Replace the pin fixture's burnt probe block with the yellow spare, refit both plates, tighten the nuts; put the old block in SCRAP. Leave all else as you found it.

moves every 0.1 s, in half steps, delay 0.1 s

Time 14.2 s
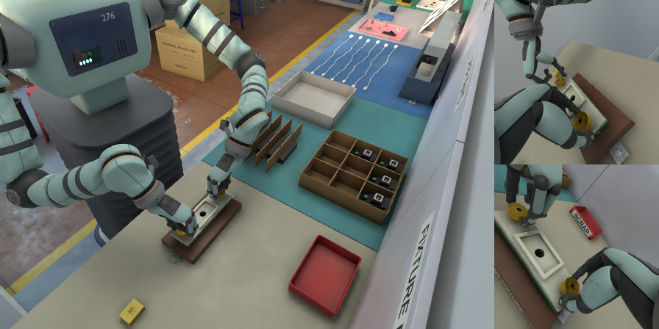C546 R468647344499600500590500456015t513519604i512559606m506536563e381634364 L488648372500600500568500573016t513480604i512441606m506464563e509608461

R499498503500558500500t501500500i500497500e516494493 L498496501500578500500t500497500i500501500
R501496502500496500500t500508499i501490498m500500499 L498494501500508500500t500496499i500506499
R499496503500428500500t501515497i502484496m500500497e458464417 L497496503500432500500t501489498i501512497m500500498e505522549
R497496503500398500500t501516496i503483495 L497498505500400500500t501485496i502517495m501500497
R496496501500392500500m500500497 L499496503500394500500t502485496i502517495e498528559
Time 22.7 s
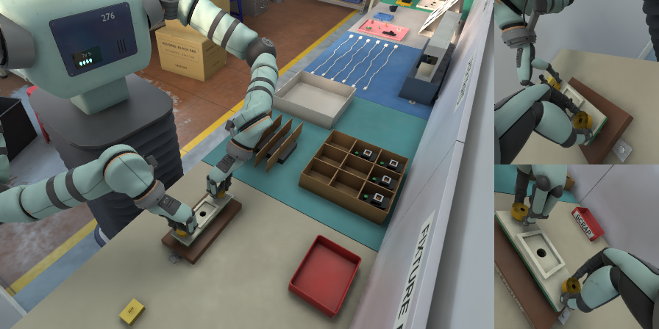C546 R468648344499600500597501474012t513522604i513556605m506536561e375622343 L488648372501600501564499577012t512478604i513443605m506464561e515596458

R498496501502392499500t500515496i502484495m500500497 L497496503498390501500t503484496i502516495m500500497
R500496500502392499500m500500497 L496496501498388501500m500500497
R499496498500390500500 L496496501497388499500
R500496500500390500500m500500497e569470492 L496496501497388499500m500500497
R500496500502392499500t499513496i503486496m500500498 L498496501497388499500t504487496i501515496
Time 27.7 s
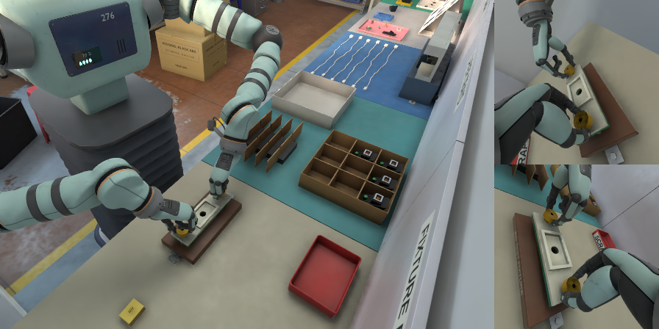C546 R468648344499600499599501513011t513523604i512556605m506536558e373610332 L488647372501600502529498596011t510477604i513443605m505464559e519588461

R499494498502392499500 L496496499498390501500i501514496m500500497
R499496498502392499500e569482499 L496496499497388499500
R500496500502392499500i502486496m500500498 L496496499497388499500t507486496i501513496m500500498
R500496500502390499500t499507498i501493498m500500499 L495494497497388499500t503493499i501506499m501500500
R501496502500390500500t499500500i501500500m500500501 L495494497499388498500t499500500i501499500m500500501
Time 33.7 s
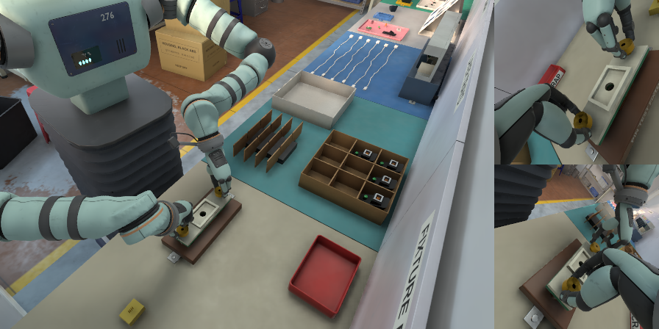C546 R468647344499600499542501591011t515523604i514556605m505537555e387598326 L488647372499600501434499575011t511477604i513444605m505464555e515595455

R503496501499474498500i500501500 L496494501499476498500t499501500i500498500e487508481
R501496504500552500500t499498500i500501500 L496496501499552498500t500501500i500497500
R499496503500590500500t498498500i500502500 L499496503500588500500t500502500i500498500
R499496503500598500500t499496500i500504500 L499496503498598501500t500503500i500497500
R501496502500600500500e435510494 L499498503498600501500e535450541
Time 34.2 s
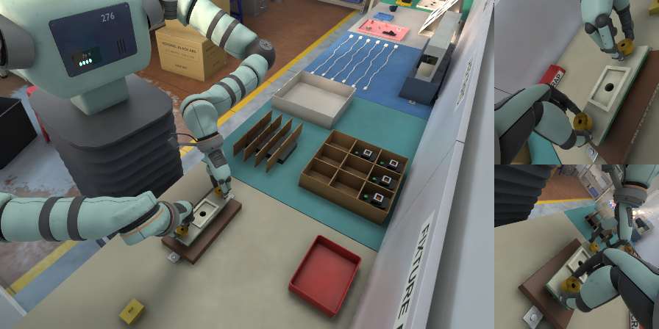C546 R468647344499600499558501581015t515520604i514559606m505537556e386598326 L488647372500600501449499586016t511480604i513441605m505464556e514595454

R500496500500600500500t499497500i500502500m500500503 L499498503500600500500t500502500i500498500m500500502
R498498501501598497500t499498500i499501500m500500504 L501496502501598502500t501502500m500500504
R498498501501596497500t499502500i499498500m500500506e477526512 L501496502499596503500t502499500i500501500m500500506
R501496502500596500500t499505500i499495500 L502494499499592503500t502495500i500504500e502468480
R501498502498596501500i500494500 L503494497498592501500t501495500
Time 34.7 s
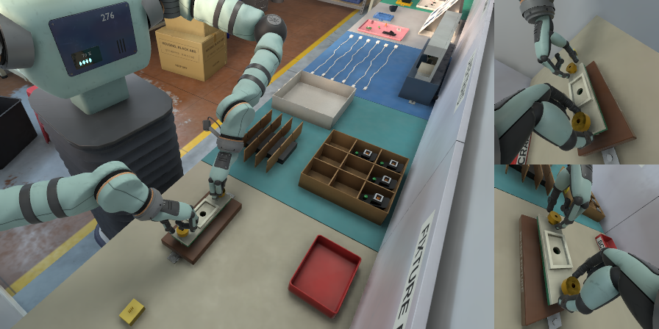C546 R468647344499600500600501502019t514518604i513562606m505537561e373601326 L488647373501600501538498593018t512482604i513439605m505464561e521580459

R500498500498598501500t499505500i500494500 L499494498499594503500i500504500
R500498500498598501500t500501500i500497499 L496496501499596503500t500497500i500504500
R498496501498542501500t500507498i501491497m500500499 L496496501499540503500i500504499
R498498501498460501500t502513496i502486495m500500497 L496496501500460500500t501490498i502511497m500500498
R496498501498416501500t501516495i502485495 L497496503499418498500t501488497i502512497m500500497
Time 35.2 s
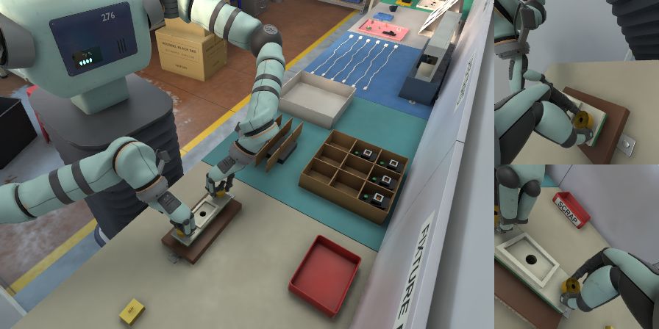C546 R468647344499600501584501445012t513522604i513556605m505537562e379612334 L488647372500600501582500557013t512479604i513442605m505464562e517584452

R496496501500410500500m500500497 L497496503499412498500i501510497
R498496501500410500500i502485496m500500497 L494496506501414502500t503487497i501511497m500500497e510482518
R497496499499408498500 L493496504499414503500t504486496i502513496m500500497e501524523
R499494498500406500500m500500497 L494496502498410501500i502513496e492550515
R499494498500404500500e538484494 L494496502497404499500m500500497
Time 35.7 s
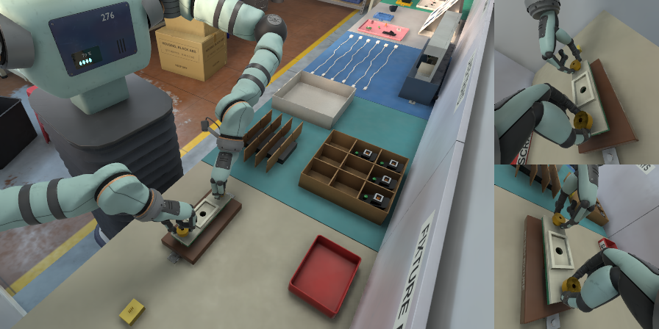C546 R468647344499600499596501527011t514523604i513556605m506537557e374599325 L488647372500600502515498599011t510477604i513443605m505464558e521580459

R500496500502400499500 L494496502497402499500
R500496500502398499500m500500498 L494494500497402499500
R500494500502398499500t499509498i501490498 L494494500497400499500t504491498i501509498m500500499
R500494500500398500500t500502500i500498500m500500501 L496494499497400499500t501498500i500502500m500500501e455540441
R501496502500410500500t500499500i500501500m500500501 L496494499499414498500t500501500i500499500
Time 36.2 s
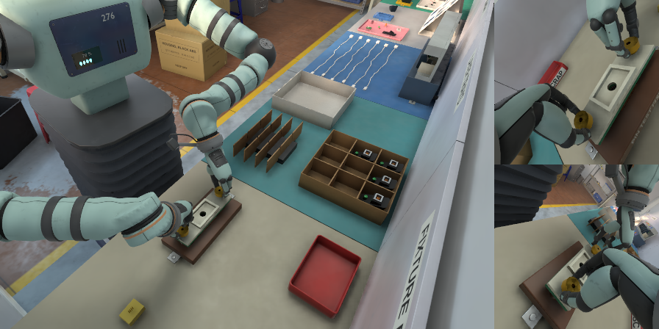C546 R468647344500600500536501593011t514523604i513556605m506537555e388596326 L488647373499600501430499572011t510477604i513443605m505464555e514594454

R501496502500446500500t500499500i501501500 L496494499499450498500t500501500i500498500
Rt499498500i500502500 Lt500501500i500498500
Rt499498500i500502500 Lt500502500i500497500
Rt499496500i500503500 Lt500502500i500498500
Lt500503500
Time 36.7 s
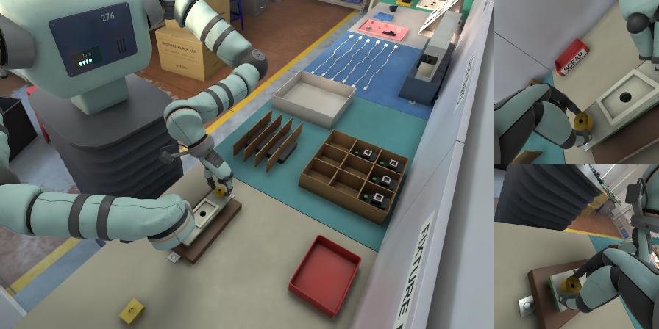C546 R468647343500600499504500600016t514520604i513560606m506537556e399594329 L488646372500600500412500547016t510480604i513440605m505464556e509598446

Rm500500502 Lt502503500i500499500m500500503
R500496500500506500500t499498500i500501500m500500504 L498498501500506500500i500499500m500500505
R498496501500542500500m500500505 L499498503500542500500t503502500i500498500
R499498503500582500500i500501500m500500504 L499498503500580500500m500500503e541468550
R497496503500598500500m500500503 L499496503498598501500
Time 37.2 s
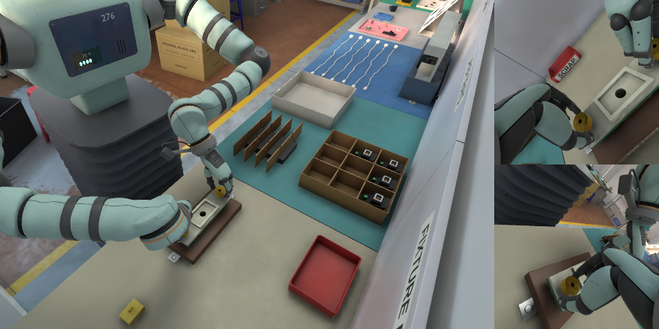C546 R468647343499600499526501597020t513516604i513562606m506537560e395594328 L488647372500600501424500565020t512483604i513438605m505464561e510597448

R497496503499602498500 L499496503498602501500m500500501
R499498503499602498500 L501496502500602500500
R499498503501600497500e448506496 L501496502501602502500
R498496501501594497500 L501496502499598503500
R500496500501590497500t500501500i500498499 L503496501499592503500t500499500
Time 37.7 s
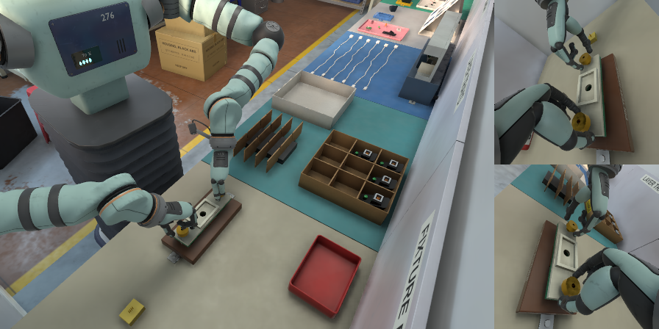C546 R468647344499600499593501536021t513516604i513563606m506537562e376596324 L487647373500600502508498600021t513484604i513437605m505464562e520585459

R501498502500590500500t500505500i500494499 L504496499498588501500t500496500i500504500
R499498503500592500500i500495500 L503494497498588501500
R499496503500594500500 L500494500499594503500t500496500
R501496502498598501500t499504500i500501500 L496496501499600503500t500497500i500504500
R500498500498556501500t499501500i500499500 L496496501499556503500t500497500i500499500
